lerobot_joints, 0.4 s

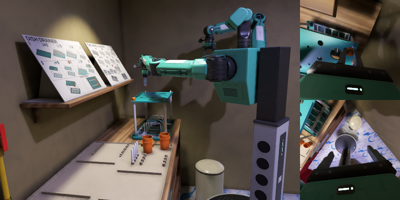R joints 162 37 -131 121 -39 79 -123, 400 -181 524, 0 0 -100, 0 -100 0, 110. L joints 91 7 -75 40 74 -99 74, 805 117 339, 5 6 -100, 68 -74 -1, 23. Torso joints 701. Base. Camera -530 1232 546, 74 -64 -19, -66 -75 -4
{"right_j1.pos": 162.4, "right_j2.pos": 37.0, "right_j3.pos": -131.4, "right_j4.pos": 120.6, "right_j5.pos": -38.5, "right_j6.pos": 78.9, "right_j7.pos": -123.2, "right_grip.pos": 100, "left_j1.pos": 90.6, "left_j2.pos": 7.3, "left_j3.pos": -75.2, "left_j4.pos": 39.9, "left_j5.pos": 74.5, "left_j6.pos": -99.2, "left_j7.pos": 73.6, "left_grip.pos": 21, "t1.pos": 700.7, "forward.pos": 0.0, "left.pos": 0.0, "turn_left.pos": 0.0}

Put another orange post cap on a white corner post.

{"right_j1.pos": 162.4, "right_j2.pos": 37.1, "right_j3.pos": -131.5, "right_j4.pos": 120.7, "right_j5.pos": -38.5, "right_j6.pos": 78.9, "right_j7.pos": -123.2, "right_grip.pos": 100, "left_j1.pos": 89.1, "left_j2.pos": 4.3, "left_j3.pos": -75.2, "left_j4.pos": 34.9, "left_j5.pos": 73.1, "left_j6.pos": -96.4, "left_j7.pos": 71.7, "left_grip.pos": 13, "t1.pos": 700.7, "forward.pos": 0.0, "left.pos": 0.0, "turn_left.pos": 0.0}
